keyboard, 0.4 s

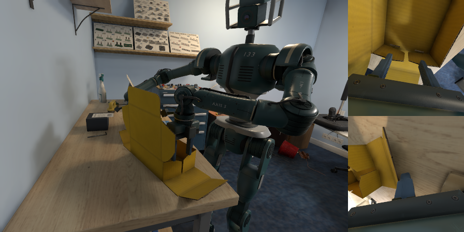R -188 360 857, 24 84 -49, -54 54 65, 0. L 41 301 532, -1 100 -1, 77 1 63, 63. Base. Camera 1267, 2 29 96, 100 -5 0

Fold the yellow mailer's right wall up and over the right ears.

R> d22 r32 s27 i1 j1 z28 L> z3
